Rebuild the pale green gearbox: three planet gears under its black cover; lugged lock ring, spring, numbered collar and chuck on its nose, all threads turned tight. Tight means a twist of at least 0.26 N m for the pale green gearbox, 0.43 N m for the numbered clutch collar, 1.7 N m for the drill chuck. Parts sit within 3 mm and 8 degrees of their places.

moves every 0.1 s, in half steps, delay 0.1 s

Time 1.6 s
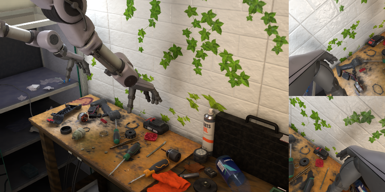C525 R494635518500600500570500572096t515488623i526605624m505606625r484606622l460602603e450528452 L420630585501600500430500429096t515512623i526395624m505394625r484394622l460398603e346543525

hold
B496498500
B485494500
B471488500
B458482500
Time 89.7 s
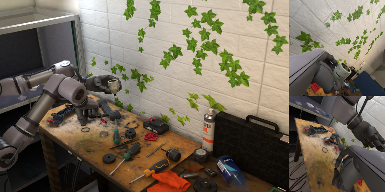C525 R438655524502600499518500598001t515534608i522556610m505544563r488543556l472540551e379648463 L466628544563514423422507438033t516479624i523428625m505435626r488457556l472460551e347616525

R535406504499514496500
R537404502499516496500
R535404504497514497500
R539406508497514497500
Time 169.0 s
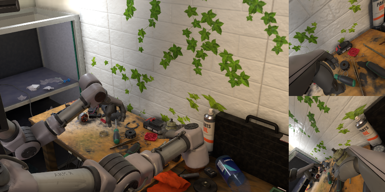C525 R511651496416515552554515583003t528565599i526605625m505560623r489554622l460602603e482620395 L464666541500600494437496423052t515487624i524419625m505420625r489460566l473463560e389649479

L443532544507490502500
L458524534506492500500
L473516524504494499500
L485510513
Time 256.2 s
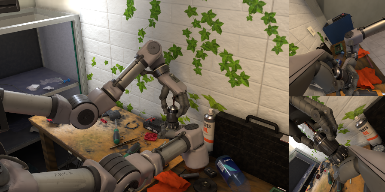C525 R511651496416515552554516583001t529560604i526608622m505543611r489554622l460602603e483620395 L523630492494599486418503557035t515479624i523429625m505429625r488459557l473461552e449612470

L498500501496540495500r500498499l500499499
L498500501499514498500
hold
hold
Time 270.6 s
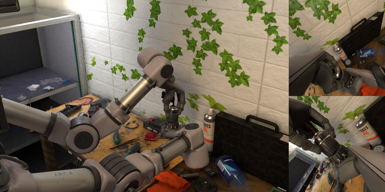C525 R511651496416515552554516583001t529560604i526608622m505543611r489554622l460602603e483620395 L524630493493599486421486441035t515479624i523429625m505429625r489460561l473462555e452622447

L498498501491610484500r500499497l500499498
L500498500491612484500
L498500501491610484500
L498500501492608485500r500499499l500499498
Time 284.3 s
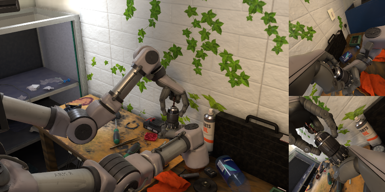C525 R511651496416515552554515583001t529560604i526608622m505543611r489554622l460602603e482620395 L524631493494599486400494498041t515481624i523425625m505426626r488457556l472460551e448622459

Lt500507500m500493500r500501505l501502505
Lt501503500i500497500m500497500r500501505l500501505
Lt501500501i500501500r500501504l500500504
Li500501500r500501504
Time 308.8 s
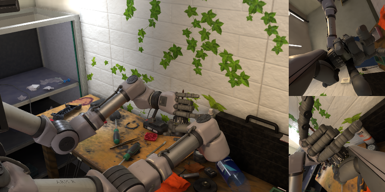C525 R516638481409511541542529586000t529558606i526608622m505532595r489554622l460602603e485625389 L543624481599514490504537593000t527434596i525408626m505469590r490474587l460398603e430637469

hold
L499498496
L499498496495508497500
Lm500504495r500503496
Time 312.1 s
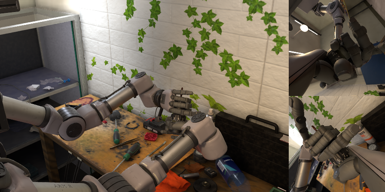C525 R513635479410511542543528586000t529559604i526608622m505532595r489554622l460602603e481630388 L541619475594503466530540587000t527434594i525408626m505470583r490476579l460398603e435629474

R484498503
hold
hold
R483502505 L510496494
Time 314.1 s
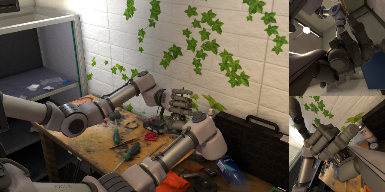C525 R513634478409509540541529587000t530560604i526608622m505532595r489554622l460602603e481629388 L541619474592503461534540585000t527433593i525408626m505470583r490476579l460398603e437626475

R474500507503484500500 L514492488493508492500
R474500507504484502500 L514494488492510491500
R474500507504484502500 L515492487494510490500
R474500507504482502500 L514492485494510490500
hold
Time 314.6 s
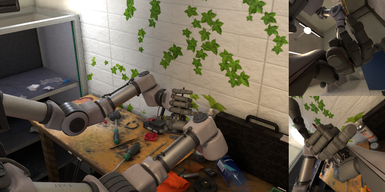C525 R513634478408508539539529587000t530560604i526608622m505533595r489554622l460602603e482629388 L541619474592502460536540584000t527433593i525408626m505471582r490476579l460398603e438624475

L512492487495510491500
R473500508503486500500
hold
hold
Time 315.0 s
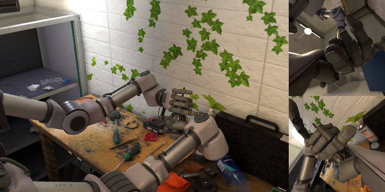C525 R513634478408507538538529588000t530560604i526608622m505533595r489554622l460602603e482628388 L541618474591502459537540584000t527433593i525408626m505471582r490476579l460398603e438623475

R473498505503484500500 L511492485495510491500
R473498505504482502500 L511492485494512490500
R473498505504480502500 L511492485494512490500
R473498505504480502500 L511492485494512490500
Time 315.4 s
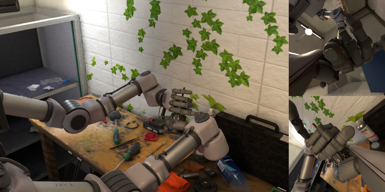C525 R513634478407506537537529588000t530560604i526608622m505533596r489554622l460602603e483628388 L541618474591501458539540583000t528433593i525408626m505471582r490476579l460398603e439623476

hold
hold
R471500507
hold
hold
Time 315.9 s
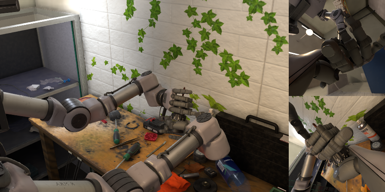C525 R513633477407506535535529589000t530560604i526608622m505533596r489554622l460602603e484627388 L541618474590500457539540583000t528433593i525408626m505471582r490476579l460398603e440621476

L511492485495512491500
R470498508504482502500 L510490484494514490500
R468498506504480502500 L511490482495514488500
L511488482
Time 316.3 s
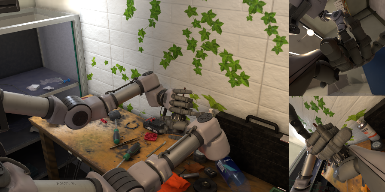C525 R513633477406505534534530589000t531561604i526608622m505533596r489554622l460602603e485626388 L542618474589500455541541581000t528433593i525408626m505471582r490476579l460398603e441619477

R467498508504482499500 L510488481495512488500
R464496508
hold
hold
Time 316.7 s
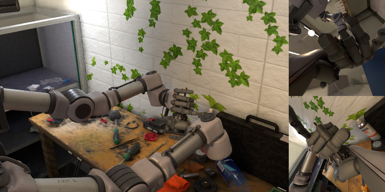C525 R514633478406503533532530590000t531561603i526608622m505534597r489554622l460602603e487624388 L543618474589499454542542581000t528433593i525408626m505471583r490477578l460398603e443614478

hold
R463498506506488495500 L500490479499506490500
R466498506505492493500 L497488481499502490500
R468498506503494492500 L495488483501502489500
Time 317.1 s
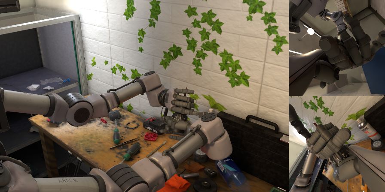C525 R513634477406503533532531590000t531561604i526608622m505533596r489554622l460602603e487624388 L543619474590502457539543582000t528433593i525408626m505471583r490477578l460398603e442617477

R477498507503496492500 L501488489498500491500
R487500506 L508494493498500494500
R490500504502492496500 L505494493496500495500
R493500504502494496500 L503496495m500503493r500503494
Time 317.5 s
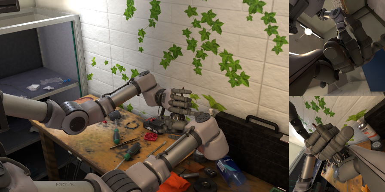C525 R512633477407506535536529589000t530560604i526608622m505533596r489554622l460602603e483627388 L541618474591501459537539584000t528433593i525408626m505471583r490476579l460398603e438624475

R494502502 L500496497496500498500m500503492r500503492
R498502501502496499500 L499498498497498500500m500503491r500503491
R500500500 L499498498497498500500r500503491
R500502500 L499498498
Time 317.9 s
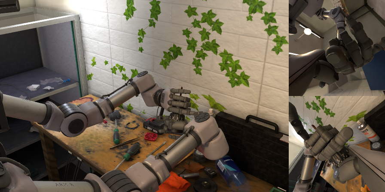C525 R512633477407507536537528589000t530559604i526608622m505532595r489554622l460602603e483628388 L540618474592500460536539585000t527433594i525408626m505470581r490476576l460398603e437626475

R501500502
hold
R501500502500496500500
hold
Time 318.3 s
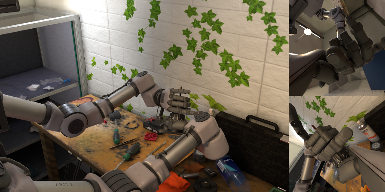C525 R512633477407508536537528589000t530559605i526608622m505532595r489554622l460602603e483628388 L540618474592500461537539584000t527433594i525408626m505470581r490476575l460398603e437626475

hold
L500500500497496503500
L500500500498494504500
L500500500498494504500
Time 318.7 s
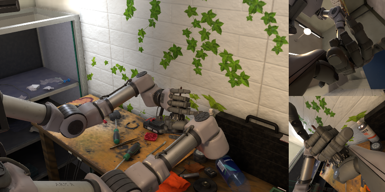C525 R512634477407508536537529589000t529559605i526608622m505532595r489554622l460602603e483628388 L540618474592500462535539585000t527433594i525408626m505471581r490476575l460398603e436627475

L500500500497494503500
hold
hold
L502498499
hold
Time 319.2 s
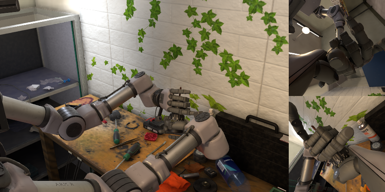C525 R512634477407508535536529589000t529558605i526608622m505532595r489554622l460602603e483627388 L540618475593500464533539586000t527433594i525408626m505470581r490476575l460398603e435628474

Lt499489490i501494499m500499508r500499509
Lt484523520m500494512r500495513
Lt481530522m500494513r500494513
Lt478532518m500492512r500492512
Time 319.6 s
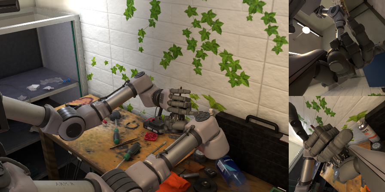C525 R512634478407508535536528589000t529559605i526608622m505532595r489554622l460602603e483627388 L540618474593501464533540586000t521443606i525403625m505467590r490472586l460398603e435629474

Lt483534511m500491512r499491512
L501500502500500503500t491541507m500491512r499490511
Lt510536504m500489511r499489511
Lt511530501m500488510r499488510
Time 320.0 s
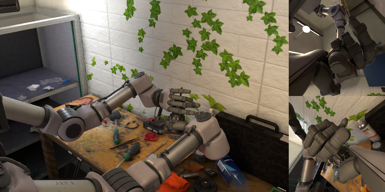C525 R512634477406507534535529589000t529559604i526608622m505532595r489554622l460602603e484626388 L540618474594501465532541586043t506488622i525402625m505458604r490461601l460398603e434629474

Lt506522498m500487509r499487509
Lt501510499m500486508r499486508
Lt500502500m500485507r499486507
Lm500485506r499485506
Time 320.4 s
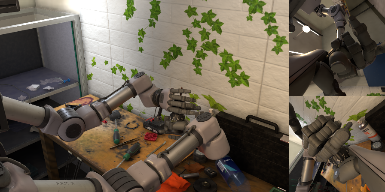C525 R512634477406507534535529589000t529559604i526608622m505532595r489554622l460602603e484626388 L540618475594502465532541586077t515513622i525402625m505441617r488444614l460398603e435629474

Lt500500501m500484505r499484505
Lm500483504r499484504
L493500504m500483503r499483502
L480500507m500483501r498483501
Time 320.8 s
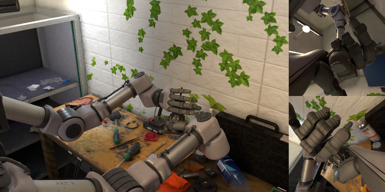C525 R512634477406507534535529589000t529559604i526608622m505532595r489554622l460602603e484626388 L540618475594502465532541586088t515513623i525402625m505419623r487423620l460398603e434629474

L473500508m500486501r499484500
L471500509m500490501r499489500
L474500510r499492501
L474500510r500494501
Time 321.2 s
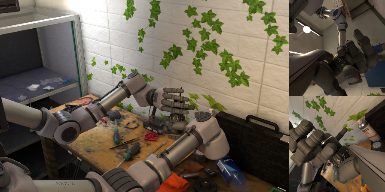C525 R512634477406507534535529589000t529559604i526608622m505532595r489554622l460602603e484626388 L534618476594502465531541586096t515513623i525402625m505402625r485404621l460398603e430633475

L471500509501498502500r500495501
L471502509501494504500r499494500
L480504504502488511500r499494500
L489504496503482519500
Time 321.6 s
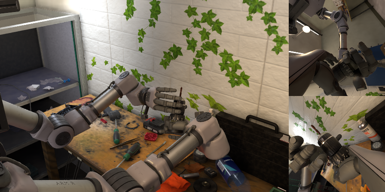C525 R512634477406507534535529589000t529559604i526608622m505532595r489554622l460602603e484626388 L528619478595505468527541587096t515513623i525402625m505401625r484396622l460398603e424637476

L493504492501476523500
L495504494503474524500
L495504494504472526500
L495504494503474524500
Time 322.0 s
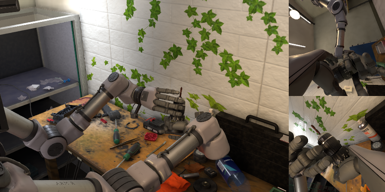C525 R512634477406507534535529589000t529559604i526608622m505532595r489554622l460602603e484626388 L526620478596522485504542591096t515513623i525402625m505401625r484393622l460398603e418644471

L498504494501476523500
L498506494502480520500
L498510494503486513500
L498514494502492506500
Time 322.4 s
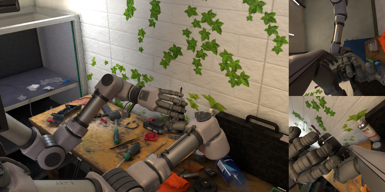C525 R512634477406507534535529589000t529559604i526608622m505532595r489554622l460602603e484626388 L525622477593538501483540590096t515513623i525402625m505401625r484393622l460398603e418648462

L498510494
L499504498
hold
hold
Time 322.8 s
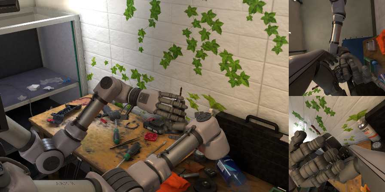C525 R512634477406507534535529589000t529559604i526608622m505532595r489554622l460602603e484626388 L525624476592539504480539590096t515513623i525402625m505401625r484393622l460398603e418650459

Lt500483502i499511501
Lt499473503i498518502
Lt499459502i498517501
Lt502459496i498518499
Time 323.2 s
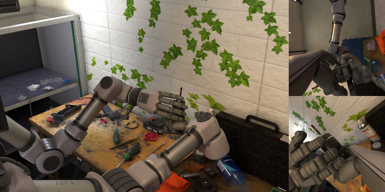C525 R512634477406507534535529589000t529559604i526608622m505532595r489554622l460602603e484626388 L525624476592539504480539590069t514492626i524416627m505401625r484393622l460398603e418650459

Lt504461491i498518498
Lt506460487i498518497
Lt507461487
Lt508462487
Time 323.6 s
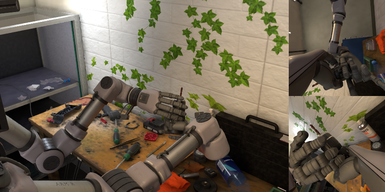C525 R512634477407507535535528589000t529558605i526608622m505532595r489554622l460602603e484627388 L525624477592539504480538590051t511476626i524418627m505401625r484393622l460398603e418650459

Lt509462487
Lt510462487
Lt511463487
hold
hold
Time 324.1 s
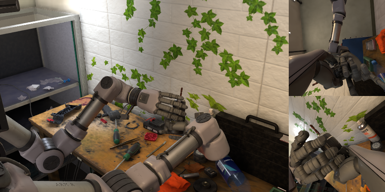C525 R512634477407507535536528589000t528558605i526608622m505532595r489554622l460602603e484627388 L525624477592539504480538590050t512474626i524417627m505401625r484393622l460398603e418650459

L500498494497508497500
L500498497496514495500
L500498497496516493500
L500498497495518491500
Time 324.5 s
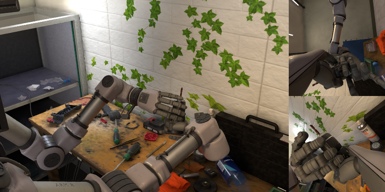C525 R512634477407507536536528589000t528558605i526608622m505532595r489554622l460602603e483628388 L525624477593537498486539591050t513474626i524416627m505401625r484393622l460398603e418649462

L500500497493518492500
L499500498496518493500
L499498496496518493500
L499498496495516494500
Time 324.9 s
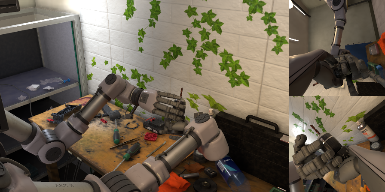C525 R512634477407508537537528588000t529558605i526608622m505532595r489554622l460602603e483628388 L525624477594532488498541591050t513473626i524416627m505401625r484393622l460398603e417646468

hold
hold
hold
L499498493497512497500
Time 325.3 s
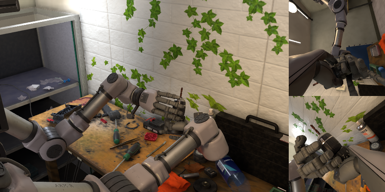C525 R512634477408508537538528588000t529558605i526608622m505532595r489554622l460602603e482628388 L525624478594531484501542591050t513473626i524415627m505401625r484393622l460398603e418645470

L499498496496518493500
L499498496496520493500
L499498496495516494500
L498498494496512495500
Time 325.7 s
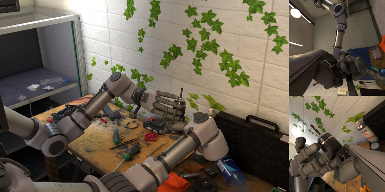C525 R513634477408508538538528588000t529558605i526608622m505532596r489554622l460602603e482629388 L525624478593527477510543590050t514473626i524415627m505401625r484393622l460398603e419643472

R498498501
hold
hold
L498496491498504501500
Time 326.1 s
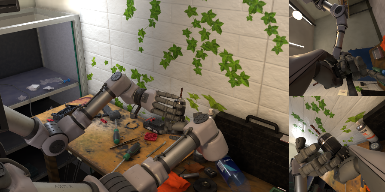C525 R512634477408508538539528588000t529558605i526608622m505532596r489554622l460602603e482629388 L525625478593526476511543590050t514472626i524415627m505401625r484393622l460398603e419642473

L498496489500498503500
L498494486498494504500
L497494484500490506500
L498494483500488506500
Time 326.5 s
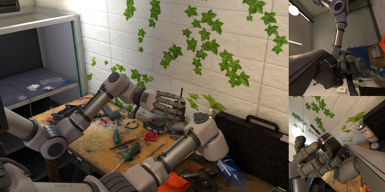C525 R513634477408508538538528588000t529558605i526608622m505532595r489554622l460602603e482629388 L525624477594530483503542591050t514472626i524415627m505401625r484393622l460398603e418644471

L500492484500488506500
L500492484500492506500
L501494486498494504500
hold
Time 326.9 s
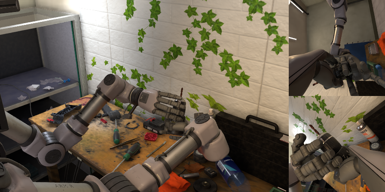C525 R513634477407508537538528588000t528558605i526608622m505532595r489554622l460602603e483629388 L525624476593535493492540591051t513474626i524417627m505401625r484393622l460398603e418647465

L499494490
hold
hold
Lt508463486m500507500
Lm500516500
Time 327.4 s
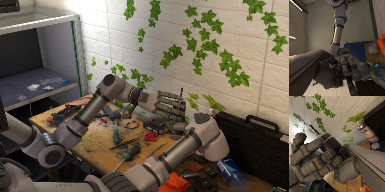C525 R513634477407508537537527589000t528558605i526608622m505532595r489554622l460602603e483628388 L525624476593536494491540591050t512474626i524417627m505401625r484393622l460398603e418648464

Lm500513502
Lm500517497
Lt510463487m500517496
Lt511463487m500517495
